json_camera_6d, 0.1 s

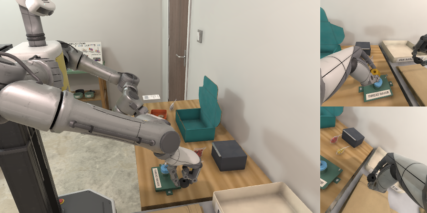R 73 229 655, 0 90 43, 98 -10 19, 14, tips 15 30 134, 17 72 135, 7 49 68, -11 46 60. L 15 157 838, 17 96 -23, -97 12 -23, 11, tips 15 -31 134, 17 -69 135, 7 -48 68, -11 -47 60. Base. Camera 636, -1 -91 -42
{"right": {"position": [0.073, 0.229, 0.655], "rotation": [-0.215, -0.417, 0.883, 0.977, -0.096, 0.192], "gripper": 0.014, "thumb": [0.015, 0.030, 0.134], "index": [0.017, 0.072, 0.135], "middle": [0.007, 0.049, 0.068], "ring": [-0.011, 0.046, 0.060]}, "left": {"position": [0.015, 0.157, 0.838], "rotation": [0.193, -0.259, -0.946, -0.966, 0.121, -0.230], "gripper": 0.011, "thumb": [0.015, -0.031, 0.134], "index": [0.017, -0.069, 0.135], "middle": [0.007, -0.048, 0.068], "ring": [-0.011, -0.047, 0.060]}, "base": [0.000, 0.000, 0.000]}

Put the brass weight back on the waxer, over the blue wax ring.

{"right": {"position": [0.073, 0.229, 0.655], "rotation": [-0.215, -0.417, 0.883, 0.977, -0.096, 0.192], "gripper": 0.000, "thumb": [0.016, 0.043, 0.131], "index": [0.018, 0.059, 0.132], "middle": [0.007, 0.048, 0.068], "ring": [-0.011, 0.046, 0.060]}, "left": {"position": [0.019, 0.178, 0.830], "rotation": [0.192, -0.260, -0.946, -0.966, 0.121, -0.229], "gripper": 0.000, "thumb": [0.016, -0.044, 0.131], "index": [0.019, -0.057, 0.131], "middle": [0.007, -0.048, 0.068], "ring": [-0.011, -0.047, 0.060]}, "base": [0.000, 0.000, 0.000]}
